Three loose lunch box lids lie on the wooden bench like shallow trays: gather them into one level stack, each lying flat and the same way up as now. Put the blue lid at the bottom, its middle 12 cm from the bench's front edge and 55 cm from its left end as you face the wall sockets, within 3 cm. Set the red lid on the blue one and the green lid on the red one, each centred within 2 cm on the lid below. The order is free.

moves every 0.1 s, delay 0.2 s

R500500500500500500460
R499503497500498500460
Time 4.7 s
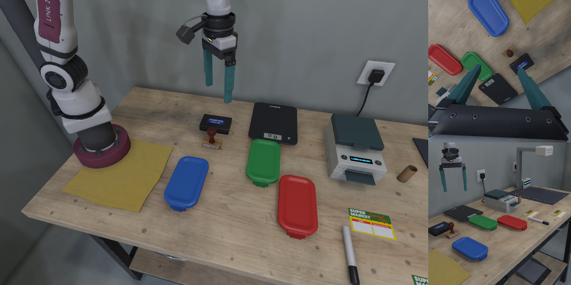C545 R502581374500600500448500585080

R498508492501495501460
R496515484501491501460
R494522477501487502470
R493526473501485502500
R492527471501484502500
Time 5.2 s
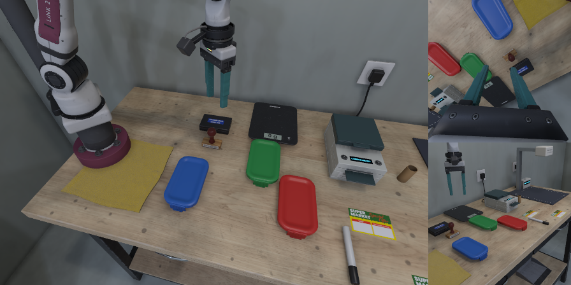C545 R501585369499600501440498580040

R492528470501483502500
R492528470501483503500
R493526472501483503500
R493525476501483502500
R493524479501483502500
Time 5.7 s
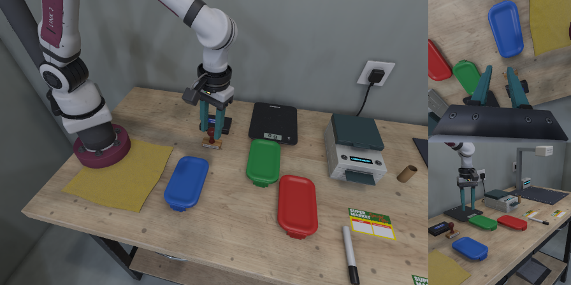C545 R497600353493600504419492558032

R494525481501484502500
R494530483501486502500
R493537485500488501500
R493536490500490501500
R495529495500492501500
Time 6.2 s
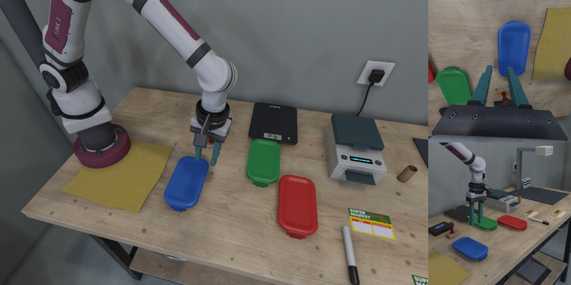C545 R493615343488599504406487532032

R497517498
R499507500500498500500
hold
hold
R500501500
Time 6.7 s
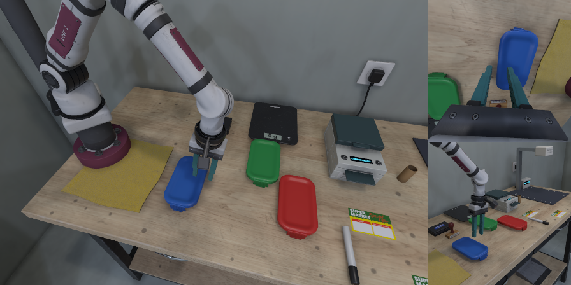C545 R491626341486599504404486522032

R499506501
R497513503500501500500
R496517503
R497517503
R498514502
R499510501499500499500
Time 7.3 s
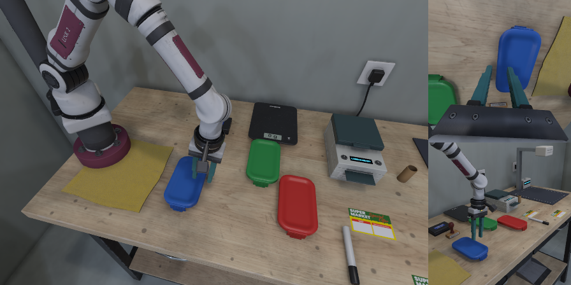C545 R490631342486599504404486523032

R499505500
hold
hold
R500500500500500500468
hold
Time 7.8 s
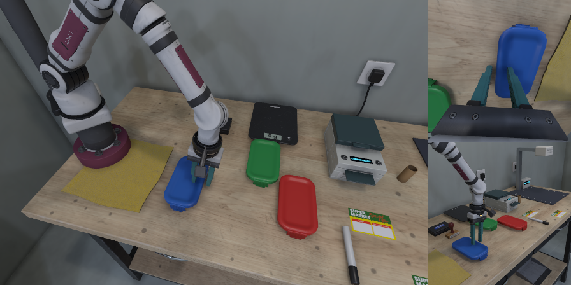C545 R490635342487599503404487523032

hold
hold
R500499500
R501495499
R503491498
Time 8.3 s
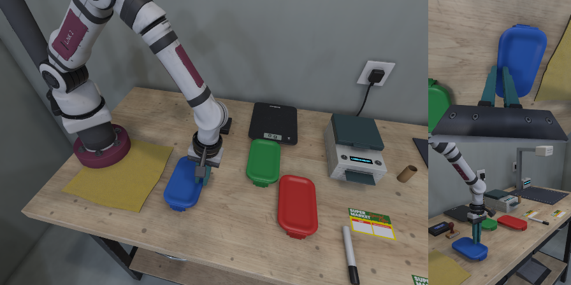C545 R490635342487599503404487523011

R504484497
R505479496
R504480496
R503484497
R502491498
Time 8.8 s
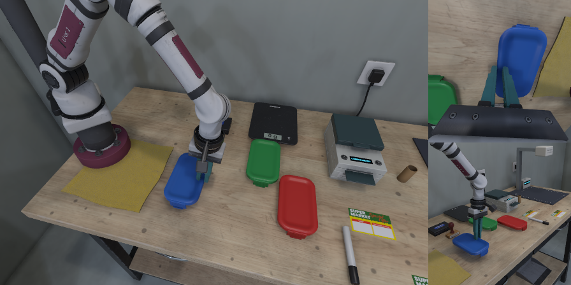C545 R491629341487599503404487523011

hold
hold
hold
R507500494
R515499487
R524499479
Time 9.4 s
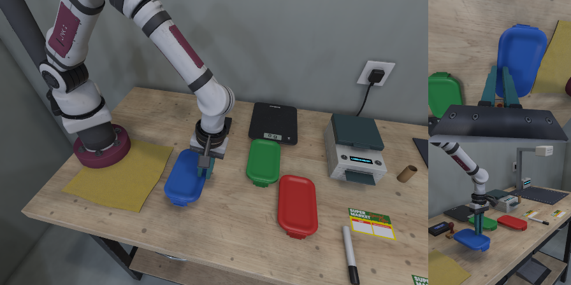C545 R492624340487599503404487523011

R531499473
R536499470500500499500
R538500468
R537503468500500499500
R533508471
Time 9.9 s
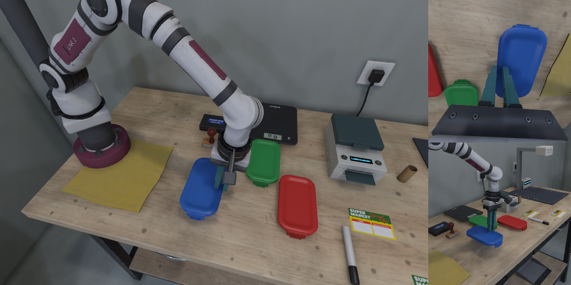C545 R506624329486599504404485523011

R522518481
R511526491
R505523496
R502516499500500499510
R501508500500500499509
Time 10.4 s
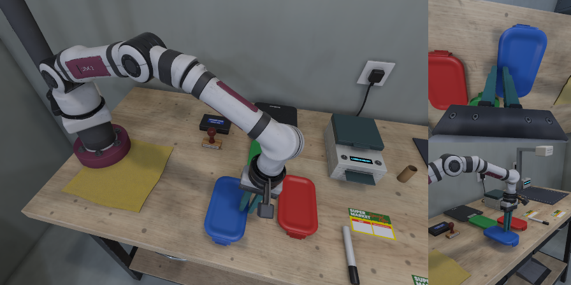C545 R519630317486599504404485523011

R500503500
hold
hold
hold
R501492500500500500512
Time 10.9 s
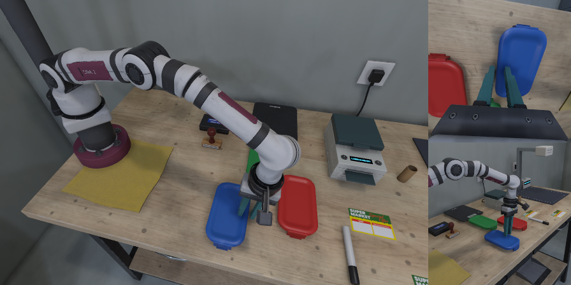C545 R520635317487599504404486523020

R503483500
R509479504499500498500
R516480510499500496500
R528486516498500491500
R538494521496500487500
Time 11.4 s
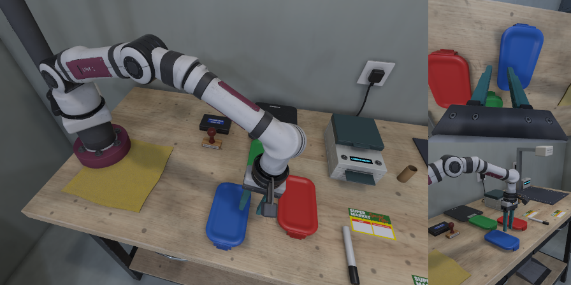C545 R522628318489599503403489524032

R539498521496500484500
R534500518496499485500
R526503514497499490500
R519507510
R511506505
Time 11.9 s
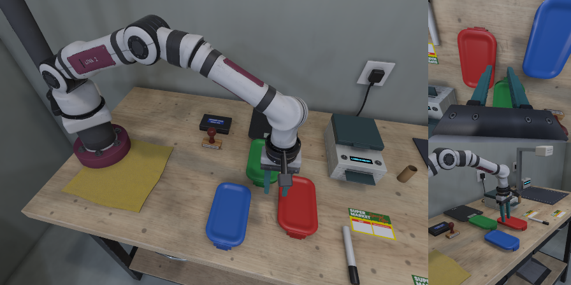C545 R540625328511599497403512523032

hold
hold
hold
R501506499
R501512498
R502514497
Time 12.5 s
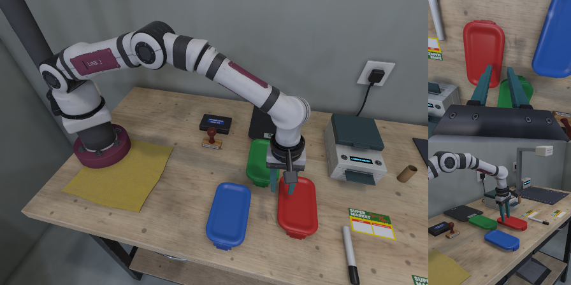C545 R544627330513599496404514522032

R502515497500501500500
R502513498
R501509500
R501504500500500499500
hold
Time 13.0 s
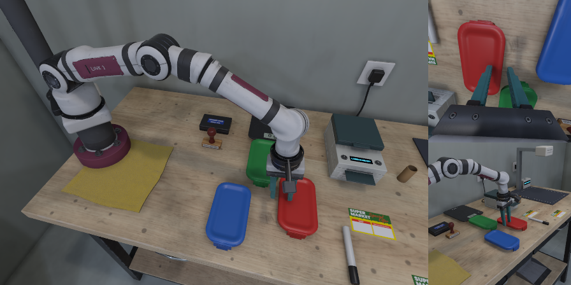C545 R544635329513599497404513523032

hold
R500500500500500500468
hold
hold
hold
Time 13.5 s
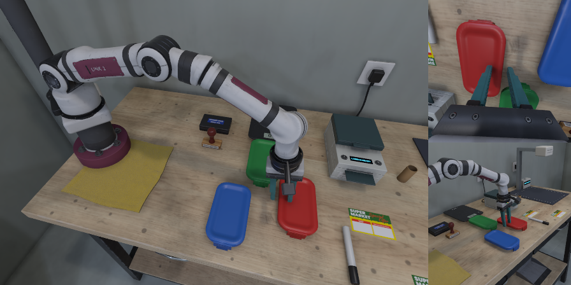C545 R545635329514599497404514523018

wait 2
R500500500
R500496500
R500491500
R500484500
R500479500
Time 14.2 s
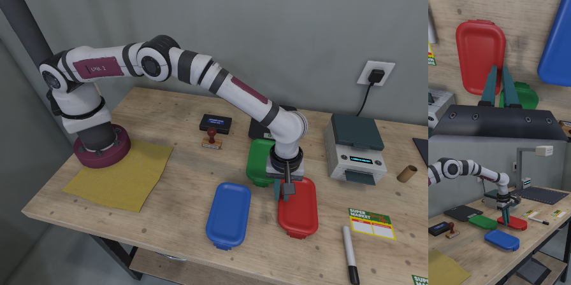C545 R545635329514599497404514523011

R499480500
R500483500
R500491500
hold
R500500500
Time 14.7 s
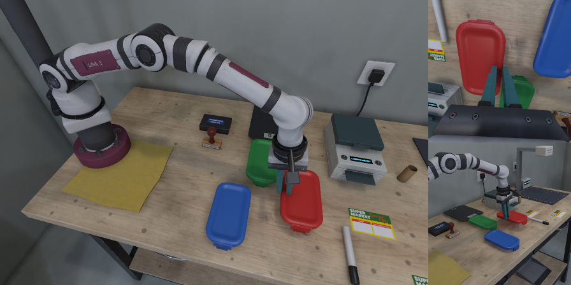C545 R545625329514599497404514523011

hold
R498499500
R489499499
R478499497
R465498496
R454498495499500501500
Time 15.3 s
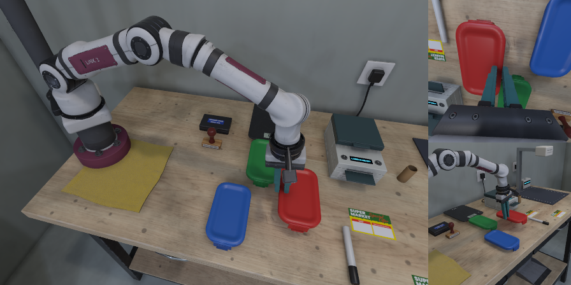C545 R541625328514599497404515523011

R448497495
R446497495
R446498494499500503500
R448499494
R456504495
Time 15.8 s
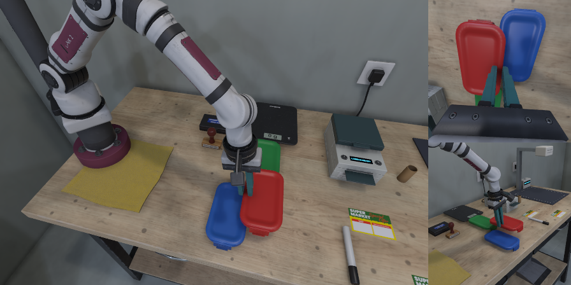C545 R516623325515599495404516523011

R466509497
R481512498
R493513499
R499509498
R500503497
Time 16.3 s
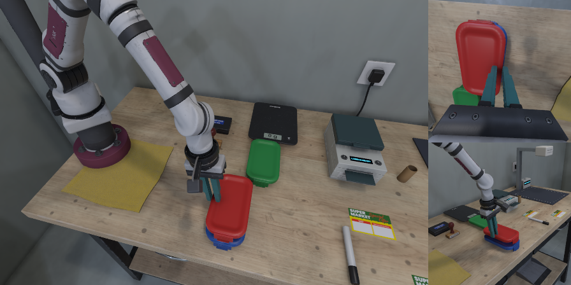C545 R499628323513599495404514523011

R500500497
R499500498
R499501498
R500502499501500499500
R500502500502500499500
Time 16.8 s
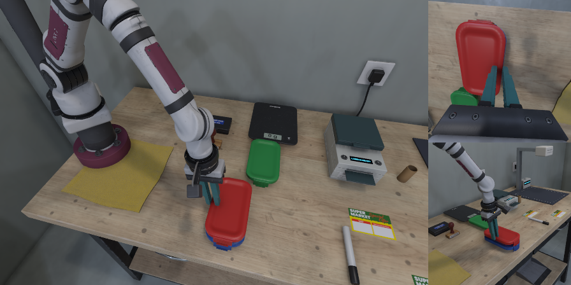C545 R499629322513599495404514523011

R500502500503500499510
R500501500502500500509
hold
hold
hold
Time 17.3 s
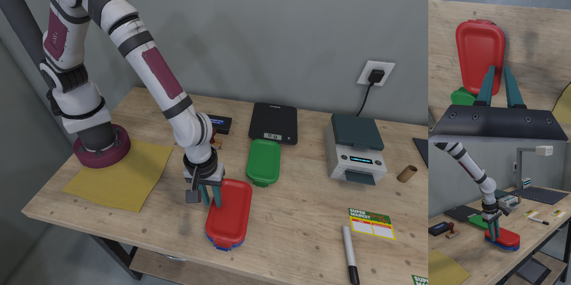C545 R499630322513599498404514523020

hold
R500491500500500500512
R500482502
R506478512
R514479524
R522487535
R526495543500500500500
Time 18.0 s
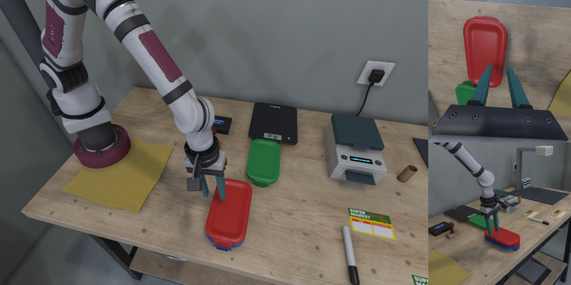C545 R500622325514599497404514523032

R528499546
R529500547
R529501547
R528502547
R527506544
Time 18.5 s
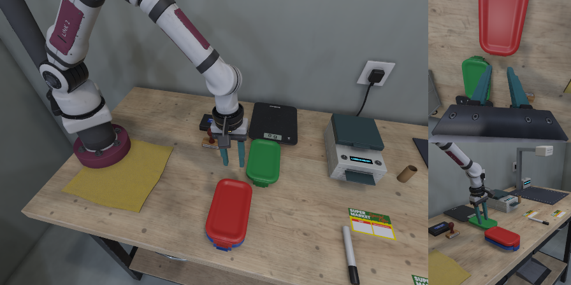C545 R514620348513599496404513523032

R525512539501499499500
R518517525
R510519512
R504513504
R502505501
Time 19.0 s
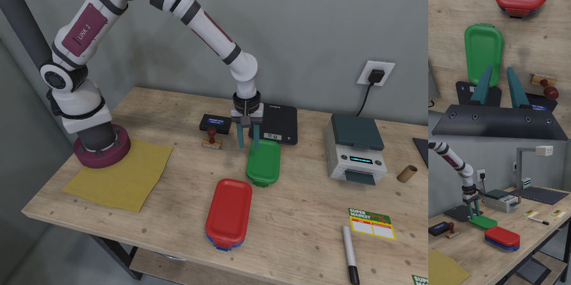C545 R526625367513599497404514523032

hold
hold
R501506499
R502511498
R502514498500501500500
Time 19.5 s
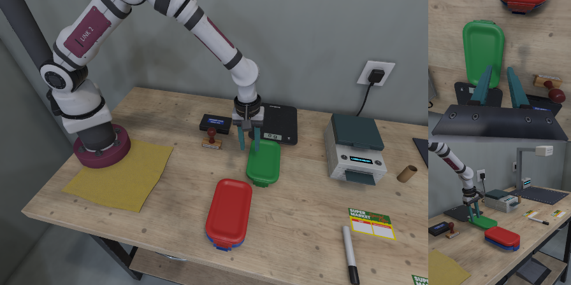C545 R527628367514599497404514523032

R502515498
R502512498
R501509499
R501505500
hold
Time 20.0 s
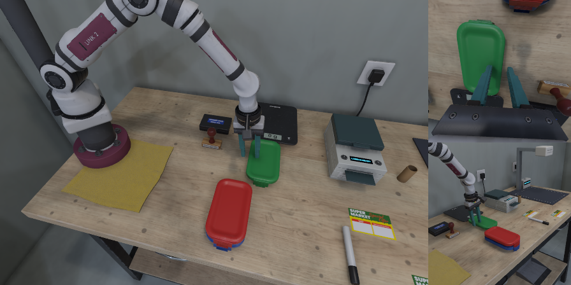C545 R528635366513599497404514523032

R500500500
R500500500499500500468
hold
R500500500500500500500
hold
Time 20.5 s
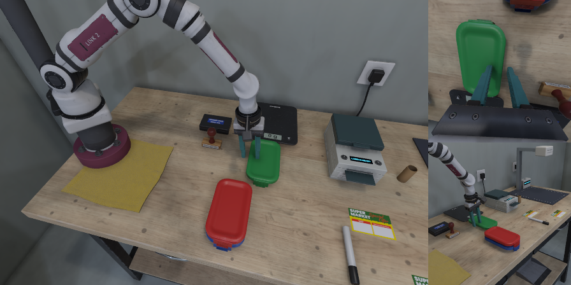C545 R528635366514599496404514523027

hold
hold
R499499500
R498494497
R497486495
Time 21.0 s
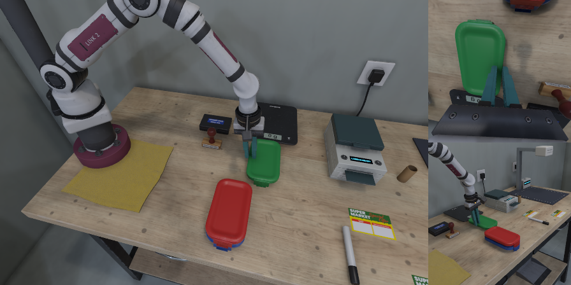C545 R528635366514599497404514523011

R496476493
R495469493
R496470494
R497476495
R498486497
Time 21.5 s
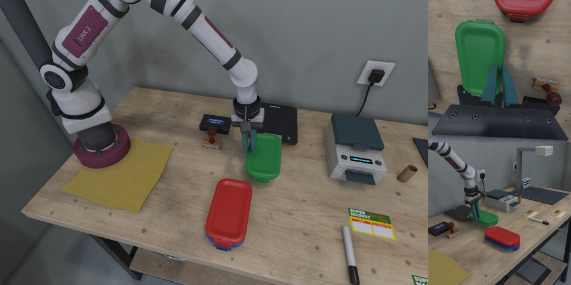C545 R526623363514599497404515523011

hold
hold
hold
R494499490
R487499480
R479498469499500501500
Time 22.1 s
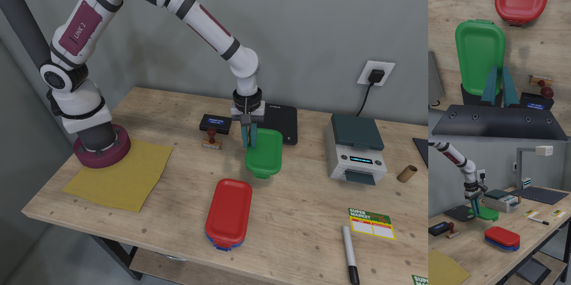C545 R525619362514599497404514523011

R473498461
R470497456499501502500
R469497455
R469497454498501502500
R470499455
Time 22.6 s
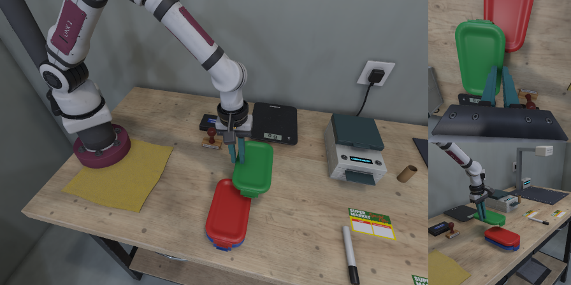C545 R514618345513599497404513524011

R475504462498500502500
R481510471
R489513484
R496513494
R499509498
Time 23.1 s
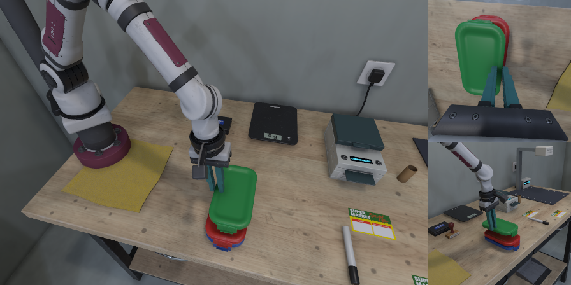C545 R500620324511599495404512524011

R499503498
R499500497
R499500497
R500501498
R500502500501501499500
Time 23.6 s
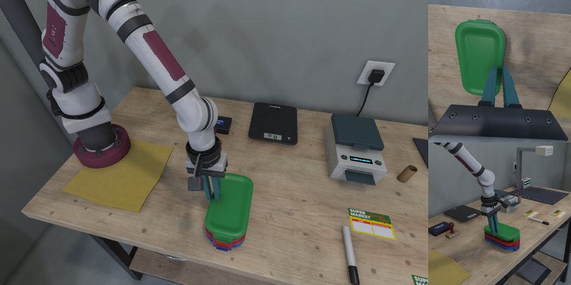C545 R499623322511599494404512524011

R500502500502501499500
R500502500503500499510
R500501500502499500509
hold
hold
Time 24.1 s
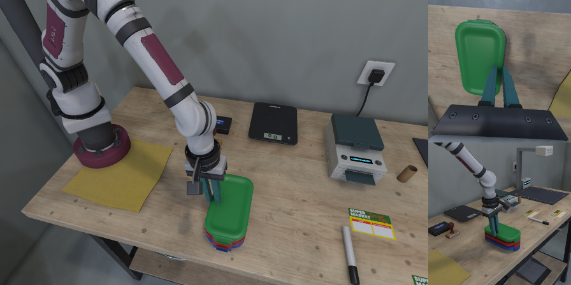C545 R499624322512599497404512525011

hold
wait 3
R499492500500501500530
R498482501
R497472502500500500500
R494465504
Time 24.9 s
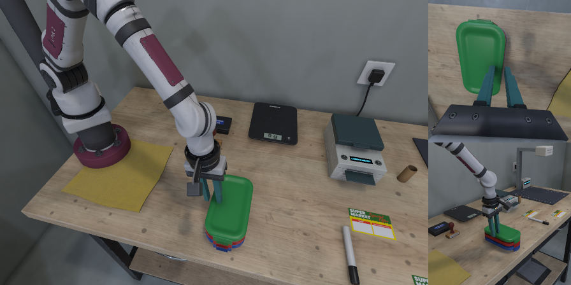C545 R499623322511599497404512525022

R486463509
R479465513
R480472513
R485481510
R492490505
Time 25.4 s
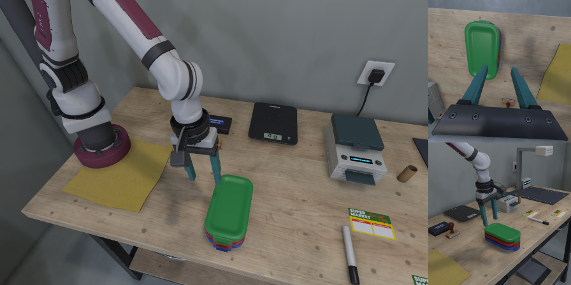C545 R493605325512599497404513525050

hold
hold
hold
hold
hold
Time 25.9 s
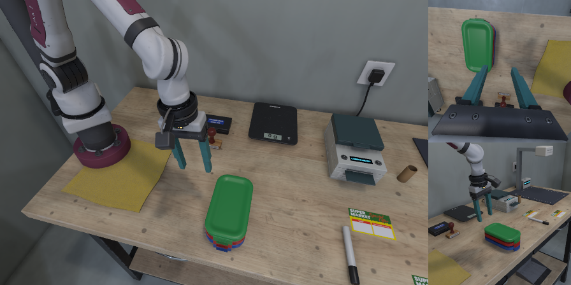C545 R489600328512599497404512525050

hold
hold
hold
hold
hold
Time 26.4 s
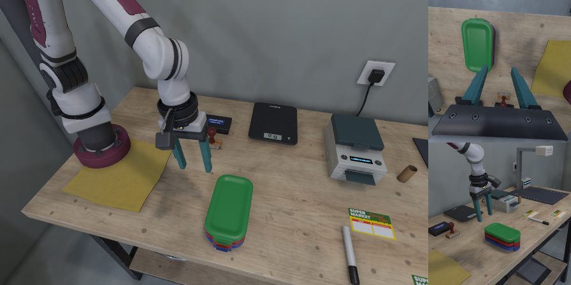C545 R489600328511599497404512525050

hold
hold
hold
hold
hold
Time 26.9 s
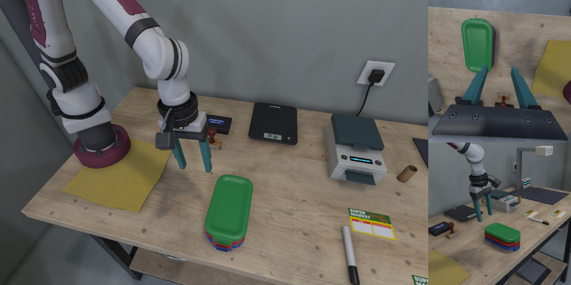C545 R489600328511599497404512525050

done
